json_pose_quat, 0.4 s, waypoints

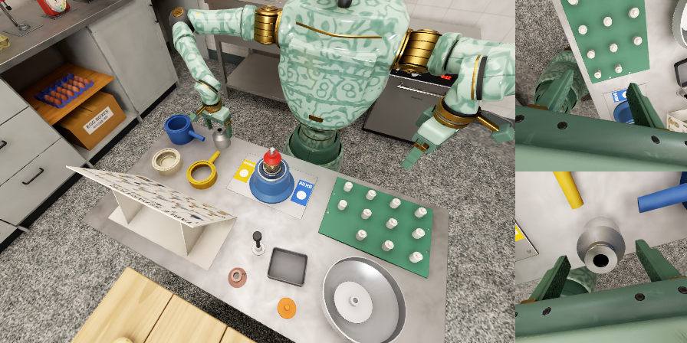R 358 -339 69, -1 1 -100, -10 -99 -1, 90. L 421 301 297, 0 0 -100, 87 -50 0, 73. Base. Camera 901 115 758, -50 -27 -82, -42 90 -4
{"right": {"position": [0.358, -0.339, 0.069], "rotation": [0.004, -0.999, 0.052, 0.007], "gripper": 0.090}, "left": {"position": [0.421, 0.301, 0.297], "rotation": [0.000, -0.866, -0.501, -0.001], "gripper": 0.073}, "base": [0.000, 0.000, 0.000]}

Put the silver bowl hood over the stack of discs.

{"right": {"position": [0.358, -0.340, 0.033], "rotation": [0.005, -0.999, 0.052, 0.005]}, "left": {"rotation": [-0.001, -0.868, -0.497, 0.001]}}
